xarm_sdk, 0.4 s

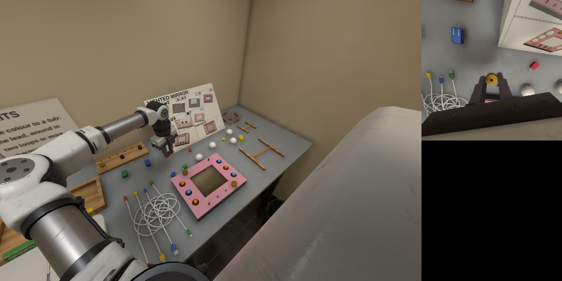R 741 -194 83, 1 0 -100, 36 -93 0, 25. Base. Head -38 40. Camera 237 -52 573, 60 -47 -65, -62 -79 0
arm.set_servo_cartesian([740.9, -193.6, 83.4, 179.8, -0.4, 21.1])
arm.set_gripper_position(189)
base.move(0.0, 0.0, 0.0)
head.move(-38.1, 40.4)

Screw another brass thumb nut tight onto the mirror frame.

arm.set_servo_cartesian([666.6, -284.2, 85.3, 179.7, -0.1, 48.4])
arm.set_gripper_position(126)
base.move(-0.1, -0.1, 0.0)
